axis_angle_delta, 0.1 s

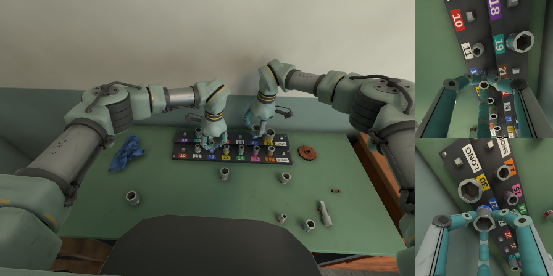R 618 -162 90, 0 0 -100, -56 83 0, 31, tips 0 -22 145, 20 12 145, -21 12 145. L 546 13 66, -2 2 -100, 95 31 -1, 11, tips 0 15 145, 13 -7 145, -10 -6 144. Base. Camera 105 4 645, 63 4 -78, 6 -100 0

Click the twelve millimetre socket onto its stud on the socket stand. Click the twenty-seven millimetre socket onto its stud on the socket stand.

right position: -0.2 0.1 -1.4; rotation: 0.72 0.17 -0.67 0.7; gripper: 1.5; thumb: 0.0 2.5 -1.4; index: -3.4 -1.7 -2.5; middle: 3.4 -1.9 -2.5
left position: 0.0 -0.1 -0.5; rotation: 0.42 -0.51 0.75 2.7; gripper: 0.8; thumb: 0.1 -2.1 -1.3; index: -2.5 1.8 -2.1; middle: 2.1 1.3 -1.6
base: 0.0 0.0 0.0
